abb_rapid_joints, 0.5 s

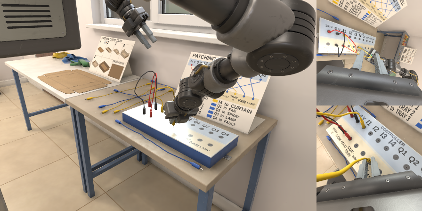R joints 63 39 -110 100 -13 -19 70, 495 -122 821, 32 56 -77, 86 -50 0, 11. L joints 89 34 -91 115 -47 -10 -8, 526 41 1089, 26 -62 -74, 0 -77 64, 30. Torso joints 830. Base. Camera -83 -600 1208, 66 64 -40, 70 -71 1
T_ROB_R: MoveAbsJ [62.9,38.7,-110.5,100.4,-12.7,-18.7,69.9], vmax, fine, tool0;
T_ROB_R: g_MoveTo 11.1;
T_ROB_L: MoveAbsJ [88.8,33.9,-91.3,115.2,-47.0,-10.4,-7.8], vmax, fine, tool0;
T_ROB_L: g_MoveTo 30.3;
Set_torso [829.7];
Set_base [0.0,0.0,0.0];

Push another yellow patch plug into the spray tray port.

T_ROB_R: MoveAbsJ [61.0,37.6,-110.5,97.6,-11.5,-17.9,68.7], vmax, fine, tool0;
T_ROB_R: g_MoveTo 0.1;
T_ROB_L: MoveAbsJ [88.8,33.9,-91.3,114.9,-47.0,-10.2,-8.0], vmax, fine, tool0;
